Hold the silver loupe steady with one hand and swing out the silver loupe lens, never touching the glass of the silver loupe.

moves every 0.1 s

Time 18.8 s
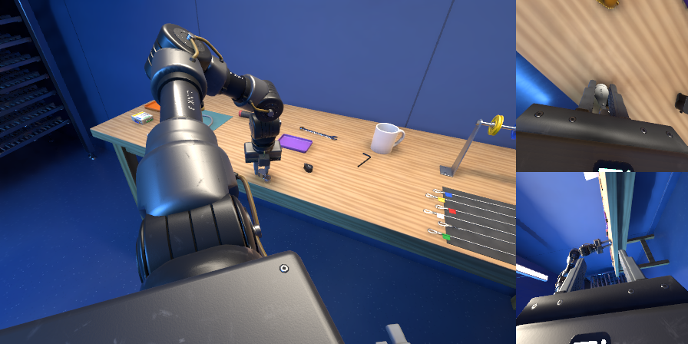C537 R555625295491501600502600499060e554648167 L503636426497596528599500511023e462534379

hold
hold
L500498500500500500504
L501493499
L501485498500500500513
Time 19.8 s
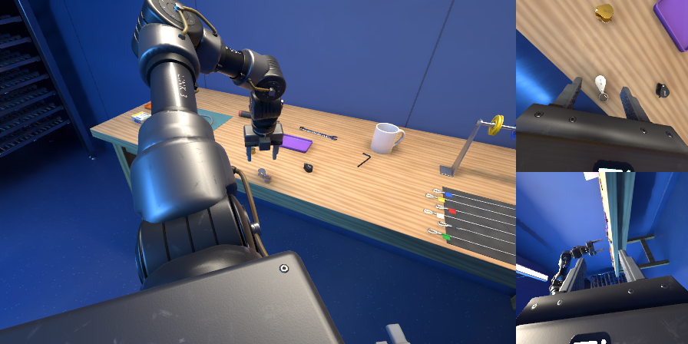C537 R555625295491501600502600499060e554648167 L503618423497596528599499511070e460521374

L500476497
L500489498
hold
hold
hold
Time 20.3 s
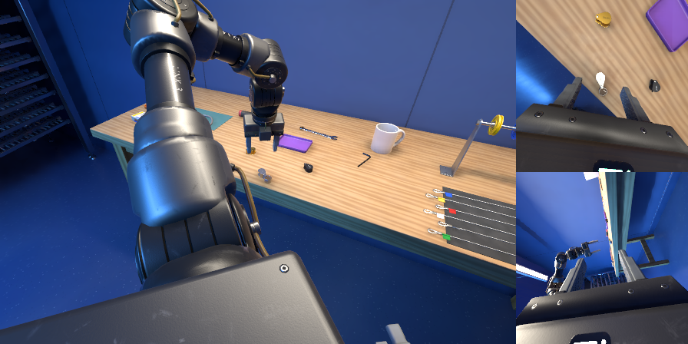C538 R555625295491501600502600499060e554648167 L503611422497596528599500511070e460517372

hold
hold
hold
hold
hold
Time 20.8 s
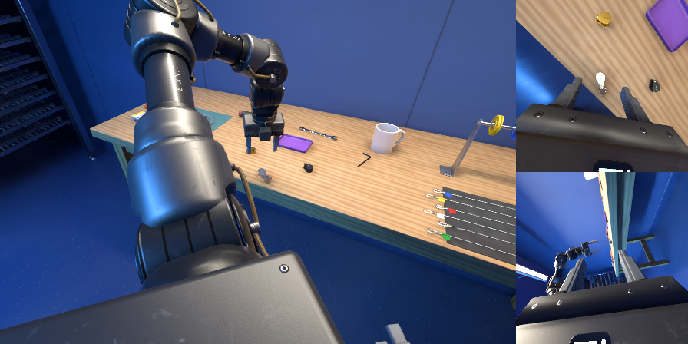C538 R555625295491501600502600499060e554648167 L503611422497596528599500511070e460517372

done
